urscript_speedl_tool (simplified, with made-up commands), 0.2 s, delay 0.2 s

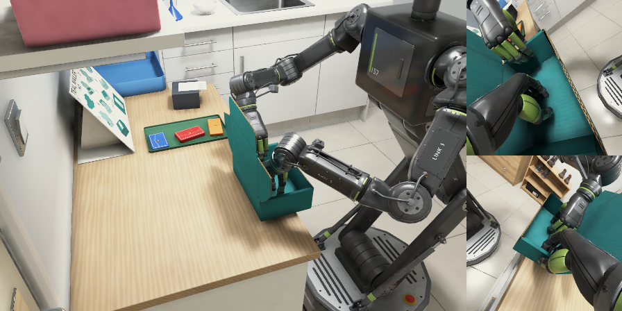R 60 733 1032, 0 100 2, 32 2 -95, 12, tips 16 42 123, 22 69 125, 5 70 124, -12 69 121, -27 68 109. L 103 769 881, 5 99 -10, 45 -11 -89, 23, tips 15 -28 124, 21 -66 125, 4 -66 125, -13 -66 121, -27 -69 109. Base. Camera 1589, -2 59 81, 100 3 0

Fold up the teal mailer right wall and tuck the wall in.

right: speedl(in_tool([-0.001, 0.000, -0.005, 0.00, 0.00, 0.00]), a=5)
right: rq_move(255)
right: set_thumb([0.002, 0.010, -0.006])
right: set_index([0.003, -0.009, 0.000])
right: set_middle([0.000, 0.000, 0.000])
right: set_ring([-0.001, -0.006, -0.001])
right: set_little([0.000, 0.000, 0.000])
left: speedl(in_tool([0.000, 0.000, 0.000, 0.00, 0.00, 0.00]), a=5)
left: rq_move(170)
left: set_thumb([0.000, 0.000, 0.000])
left: set_index([0.000, 0.000, 0.000])
left: set_middle([-0.005, 0.000, 0.000])
left: set_ring([0.000, 0.000, 0.000])
left: set_little([0.000, 0.000, 0.000])
set_base([0.000, 0.000, 0.00])
